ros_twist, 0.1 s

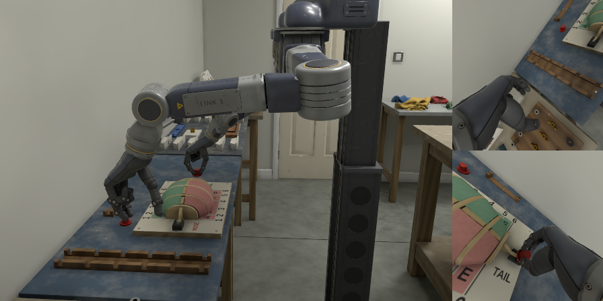R 411 -239 53, 0 0 -100, 100 0 0, 13, tips 15 32 124, 25 59 125, 6 60 125, -10 43 56, -22 41 51. L 414 458 201, -25 9 -97, -91 33 26, 66, tips 15 -6 124, 24 -87 126, 6 -88 125, -10 -40 66, -21 -39 60. Base. Camera 171 1220 553, 8 -96 -27, -100 -9 -1

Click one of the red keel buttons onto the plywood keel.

right_twist: {linear: {x: 0.000, y: 0.000, z: 0.000}, angular: {x: 0.00, y: 0.00, z: 0.00}}
right_gripper: {position: 0.000}
right_thumb: {thumb_x: 0.000, thumb_y: 0.000, thumb_z: 0.000}
right_index: {index_x: 0.000, index_y: 0.000, index_z: 0.000}
right_middle: {middle_x: 0.000, middle_y: 0.000, middle_z: 0.000}
right_ring: {ring_x: 0.000, ring_y: 0.000, ring_z: 0.000}
right_little: {little_x: 0.000, little_y: 0.000, little_z: 0.000}
left_twist: {linear: {x: 0.000, y: 0.000, z: 0.000}, angular: {x: 0.00, y: 0.00, z: 0.00}}
left_gripper: {position: 0.066}
left_thumb: {thumb_x: 0.000, thumb_y: 0.000, thumb_z: 0.000}
left_index: {index_x: 0.000, index_y: 0.000, index_z: 0.000}
left_middle: {middle_x: 0.000, middle_y: 0.000, middle_z: 0.000}
left_ring: {ring_x: 0.000, ring_y: 0.000, ring_z: 0.000}
left_little: {little_x: 0.000, little_y: 0.000, little_z: 0.000}
cmd_vel: {linear: {x: 0.000, y: 0.000}, angular: {z: 0.00}}
